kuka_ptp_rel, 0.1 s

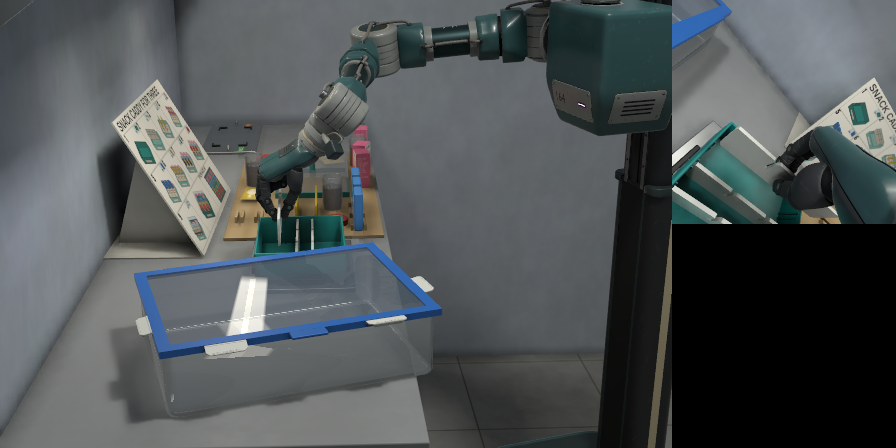R joints 85 24 -97 88 44 -84 79, 638 -60 110, 0 -21 -98, 97 -22 5, 0, tips 14 40 125, 24 54 125, 8 54 125, -10 43 56, -22 42 51. Torso joints 686. Base. Camera 976 1500 644, -26 -91 -33, -96 28 -2

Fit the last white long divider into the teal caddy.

PTP_REL {A1 -0.37, A2 -0.01, A3 -0.12, A4 0.14, A5 -0.35, A6 0.05, A7 0.33}
GRIP(0.2)
